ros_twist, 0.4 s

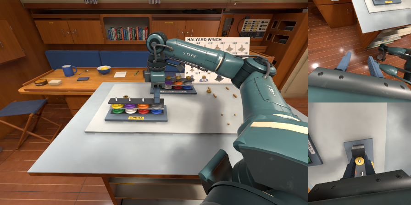R 435 -354 95, 0 0 -100, -80 59 0, 25. L 419 280 172, 22 -54 -81, -93 -37 0, 50. Base. Head -40 33. Camera 97 -57 368, 64 -54 -55, -64 -77 0

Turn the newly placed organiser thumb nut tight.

right_twist: {linear: {x: 0.000, y: 0.000, z: 0.000}, angular: {x: 0.00, y: 0.00, z: 0.41}}
right_gripper: {position: 0.037}
left_twist: {linear: {x: 0.000, y: 0.000, z: 0.000}, angular: {x: 0.00, y: 0.00, z: 0.00}}
left_gripper: {position: 0.050}
cmd_vel: {linear: {x: 0.000, y: 0.000}, angular: {z: 0.000}}
head: {pan: 0.00, tilt: 0.00}
